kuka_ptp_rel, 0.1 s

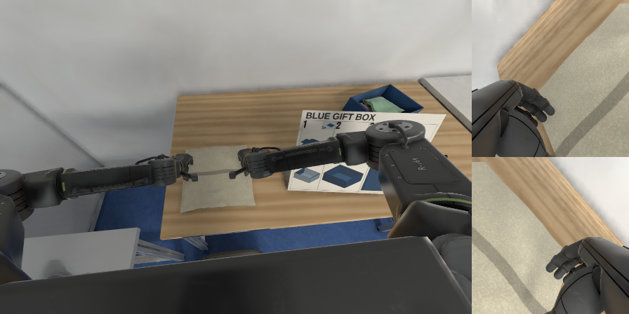R joints 67 35 -107 111 19 -66 92, 458 -71 42, 0 0 -100, 99 14 0, 55, tips 12 6 105, 18 73 105, 3 73 105, -11 74 102, -23 75 92. L joints 62 48 -102 114 17 -60 84, 461 139 42, 1 0 -100, -99 14 -1, 55, tips 13 -5 104, 18 -73 105, 3 -73 105, -11 -73 102, -23 -75 92. Torso joints 766. Base. Head -6 57. Camera 123 -7 642, 53 -5 -84, -10 -99 0

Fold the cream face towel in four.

R: PTP_REL {A1 -0.75, A2 -0.12, A3 -0.22, A4 -0.42, A5 -0.89, A6 0.25, A7 0.37}
R: GRIP(55.0)
L: PTP_REL {A1 -0.75, A2 -0.09, A3 -0.16, A4 -0.45, A5 -0.92, A6 0.39, A7 0.41}
